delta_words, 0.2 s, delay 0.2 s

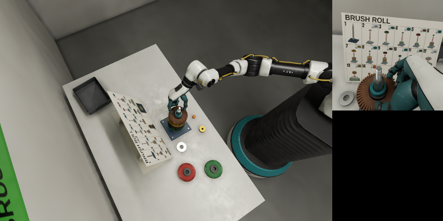R 81 924 370, 11 87 -49, -98 0 -21, 35, tips 15 12 124, 15 81 125, 6 43 74, -10 40 66, -21 39 60. Base. Camera 1145, 2 93 37, 100 -2 0

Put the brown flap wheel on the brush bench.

R right 3 down 17 near 15 open 1t500500500m500500500r500499500l500500500 B500500500
